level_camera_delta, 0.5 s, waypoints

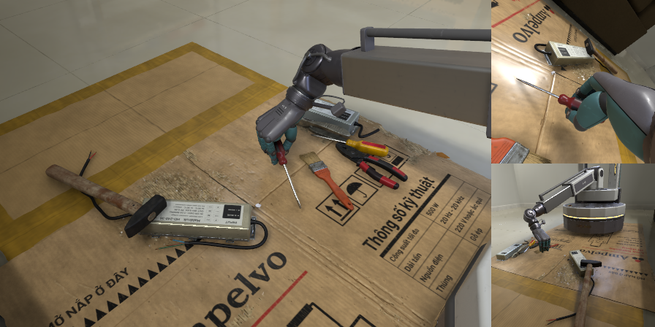R 67 600 661, 0 100 0, -89 0 -46, 0, tips 17 40 119, 22 53 121, 5 39 118, -13 48 120, -28 50 106. Camera 655, 0 68 73, 100 0 0

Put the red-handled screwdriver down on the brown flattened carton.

R499514503t504526486i498478489m500496497r500500500
